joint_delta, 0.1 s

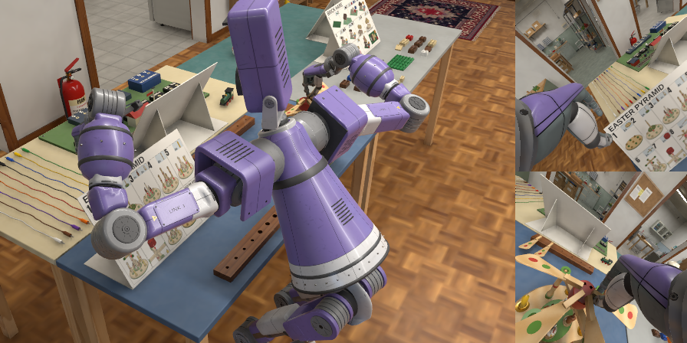R joints 144 119 -93 119 88 -67 -3, 357 -499 247, 13 -4 -99, 99 3 12, 0, tips 15 37 124, 16 56 126, 7 45 63, -10 43 56. L joints 37 91 39 123 94 -97 35, 383 359 389, 0 0 -100, -100 -4 0, 24, tips 15 -19 124, 15 -75 126, 6 -43 74, -10 -40 66. Torso joints 374. Base. Camera -684 946 1167, 54 -61 -58, -74 -67 0

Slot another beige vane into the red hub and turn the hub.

Rt502514495i502487495m500500500r500500500 L500500500500500500500499i500500499m500500500r500500500
